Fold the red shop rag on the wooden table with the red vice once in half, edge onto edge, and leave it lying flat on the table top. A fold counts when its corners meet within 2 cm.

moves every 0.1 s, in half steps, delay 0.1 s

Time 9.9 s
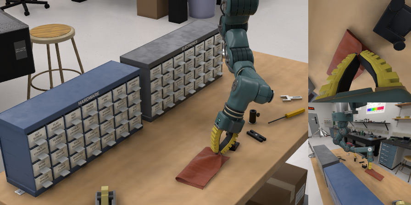C527 R545735608466593490590536527000e574687687

R500500500
R500500500
R499506496500504500500
R499512490500506500500
R499510492
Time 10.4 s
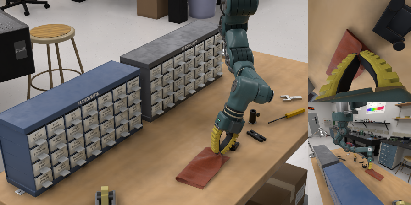C527 R545736608466593491590535525000e574688686

R500504498500502500500
hold
hold
R500500500500500500528
hold
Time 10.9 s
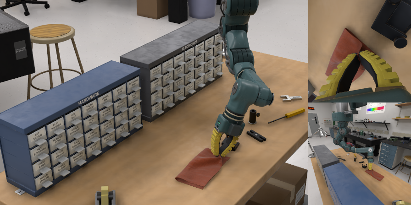C527 R545737607466593491591536523002e574688685

hold
hold
hold
hold
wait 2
R502500502501508496500
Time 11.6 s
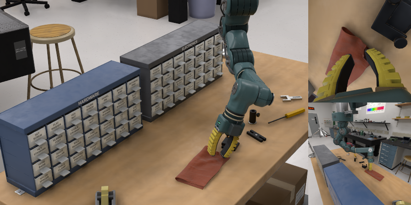C527 R545737607466593491591535523029e574688685

R506502503503514490500
R510502503502520484500
R513504506503524479500
R515506504503526477500
R516506502501526478500
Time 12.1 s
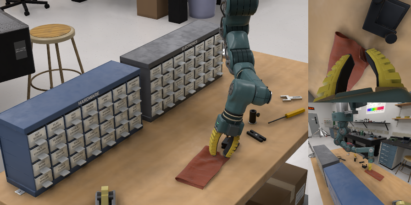C527 R547738608478597498597523508029e574687681

R526506498501524478500
R533504493499522480500
R543496488500518484500
R547484487498512488500
R535464487499506492500
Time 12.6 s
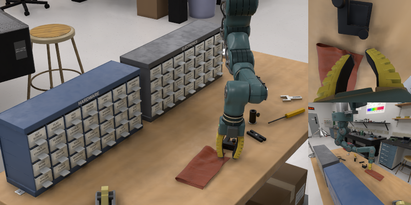C527 R556738606495600501599505488029e574686679

R518450496499500494500
R509448495499498494500
R506458497
R502474498500500498500
Re500486498
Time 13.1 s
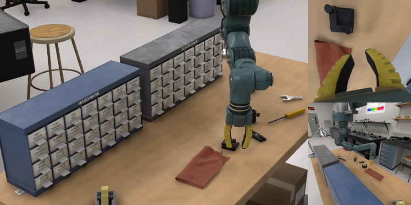C527 R560726605499600500599501487029e574683677

hold
hold
R482506504500492500500
R463514511500482500500
R454518515500476500500
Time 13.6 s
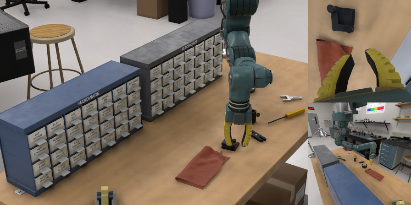C527 R558726605500600500600500491029e573683678

R458520514500474500500
R465530509500482500500
R475538506500490500500
R486538502
R494534501
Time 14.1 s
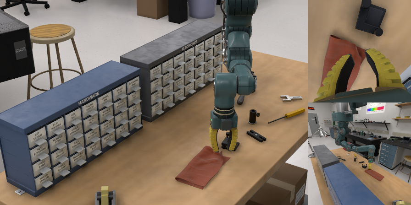C527 R548734608501600500600499508029e571685679

R498520500
hold
hold
R502500500500500502471
hold
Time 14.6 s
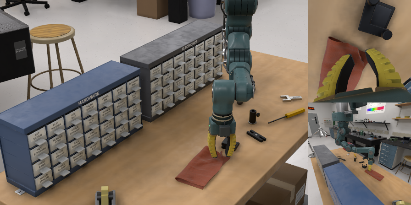C527 R548738608500600500600500508027e571686679

hold
hold
hold
hold
hold
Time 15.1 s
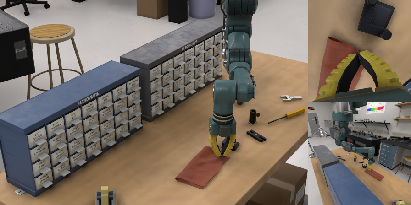C527 R548738608500600500600500508000e572686679

hold
R507498493500506498500
R514496488500510498500
R518496485500512500500
R516498488500510500500
R509500493500506500500
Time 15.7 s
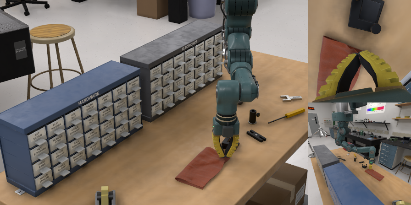C527 R552737605500600500600500500000e572685677

hold
hold
hold
R504500497
R508502497
hold
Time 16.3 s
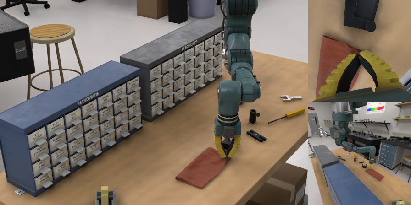C527 R552737605500600500600500499000e572685677

R502500500
hold
hold
R500500500500500500522
hold
hold
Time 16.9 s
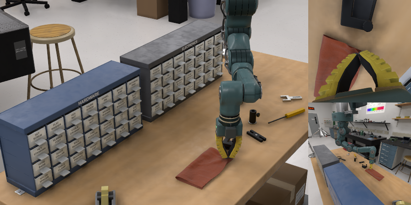C527 R553738605500600500600500499003e572685677

hold
hold
hold
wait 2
R508504501499500494500
R516506500501500490500
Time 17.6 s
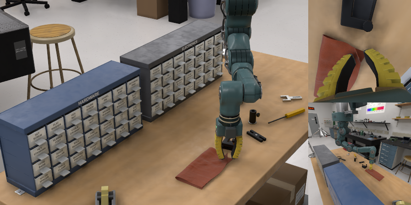C527 R553738605501600500600499499023e572685677

R520506499
R520504499499500496500
R514508500
R506512501
R504508499
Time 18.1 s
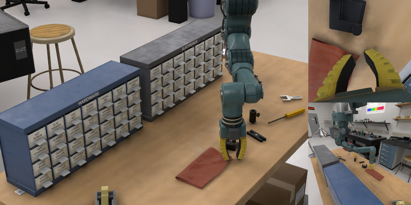C527 R558739604505600500600495499023e573686677

hold
hold
hold
hold
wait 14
R502492502
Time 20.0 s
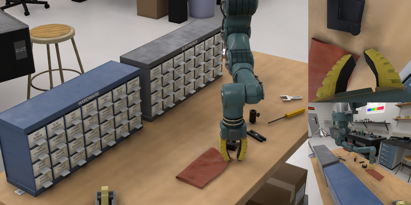C527 R558740604505600500600495499023e573686677

R504478501
R508460499500500500500
R510450501
R512452498
R510462499
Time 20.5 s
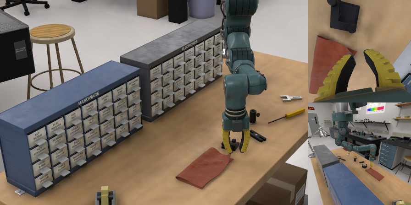C527 R560729604505600500600495499023e573683677

R506478499
R502492500
hold
hold
R492514501
R484528504
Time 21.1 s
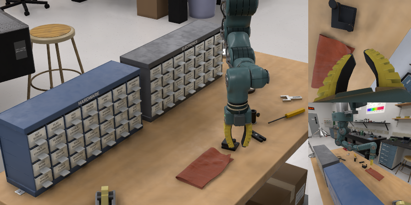C527 R561727604505600500600495499023e573683676

R478534505
R480536505
R494536503
R508536501
R510532501
